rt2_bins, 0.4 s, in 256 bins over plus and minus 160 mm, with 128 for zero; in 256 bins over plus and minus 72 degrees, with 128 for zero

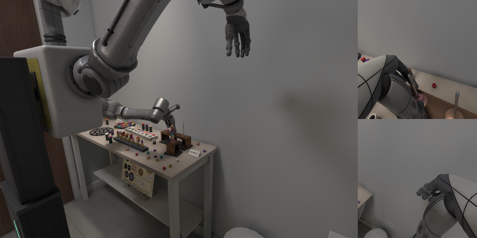R 500 -455 1337, 0 0 -100, 100 0 0, 104, tips 9 -10 133, 25 112 135, 7 113 135, -11 113 131. L 649 -23 898, 25 -24 -94, -69 -72 0, 13, tips 16 -30 122, 18 -71 123, 7 -47 79, -11 -44 71. Base. Camera -230 -766 1298, 75 60 -27, 62 -78 -2

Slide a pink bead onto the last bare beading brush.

0 128 128 128 128 128 128 0 128 128 128 128 128 128 128 128 128 128 128 128 121 145 183 129 128 121 223 128 129 128 128 128 129 128 128 129 128 128 129 128 128 128
